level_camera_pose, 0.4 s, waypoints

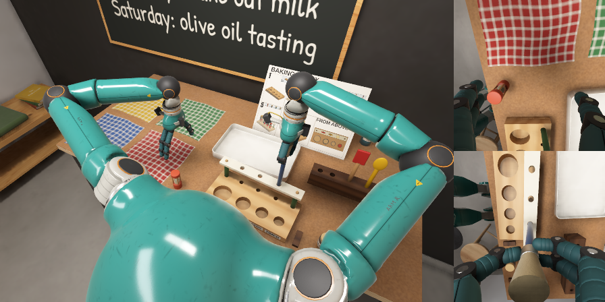R 172 576 544, -1 100 -1, 45 1 89, 12, tips 0 -17 129, 12 12 130, -12 12 130. L -182 682 714, -1 100 0, 58 1 81, 126, tips 0 75 145, 12 -74 147, -12 -74 147. Base. Camera 828, 0 71 70, 100 0 0
R543644386499600499545501589012t500500500i500500500m500500500 L455671428499600500558501581126t500500500i500500500m500500500 B500500500

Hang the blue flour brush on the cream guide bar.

R543655386499600499545501589000t500509496i500494497m500492496 L454671428
